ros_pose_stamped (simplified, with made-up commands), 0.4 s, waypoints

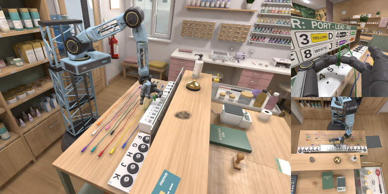R 740 62 133, 77 -64 -3, -64 -77 1, 3, tips 0 -15 158, 30 95 176, 0 11 160, -30 95 176. Camera 1168 -727 682, -46 72 -52, 83 56 4
pose: {position: {x: 0.7401, y: 0.0616, z: 0.1328}, orientation: {x: 0.676, y: -0.240, z: 0.655, w: 0.237}}
gripper: {position: 0.0035}
thumb: {thumb_x: 0.0000, thumb_y: -0.0155, thumb_z: 0.1581}
index: {index_x: 0.0303, index_y: 0.0950, index_z: 0.1759}
middle: {middle_x: 0.0000, middle_y: 0.0113, middle_z: 0.1604}
ring: {ring_x: -0.0303, ring_y: 0.0948, ring_z: 0.1759}

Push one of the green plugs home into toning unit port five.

pose: {position: {x: 0.7417, y: 0.0673, z: 0.1286}, orientation: {x: 0.679, y: -0.242, z: 0.652, w: 0.234}}
gripper: {position: 0.0000}
thumb: {thumb_x: 0.0000, thumb_y: -0.0076, thumb_z: 0.1536}
index: {index_x: 0.0303, index_y: 0.0957, index_z: 0.1758}
middle: {middle_x: 0.0000, middle_y: -0.0017, middle_z: 0.1524}
ring: {ring_x: -0.0303, ring_y: 0.0954, ring_z: 0.1759}
